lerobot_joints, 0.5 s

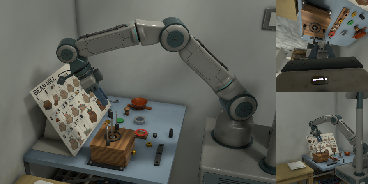R joints -21 39 -2 65 -1 106 -3, 538 168 231, -46 -19 -87, 38 -92 0, 29. Torso joints 432. Camera 169 1090 767, 23 -86 -46, -97 -26 1
{"j1.pos": -21.1, "j2.pos": 39.0, "j3.pos": -2.1, "j4.pos": 65.2, "j5.pos": -0.6, "j6.pos": 105.7, "j7.pos": -3.4, "grip.pos": 27, "t1.pos": 431.8}

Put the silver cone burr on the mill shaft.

{"j1.pos": -21.5, "j2.pos": 39.7, "j3.pos": -3.5, "j4.pos": 65.3, "j5.pos": 8.2, "j6.pos": 104.4, "j7.pos": 11.1, "grip.pos": 1, "t1.pos": 431.9}
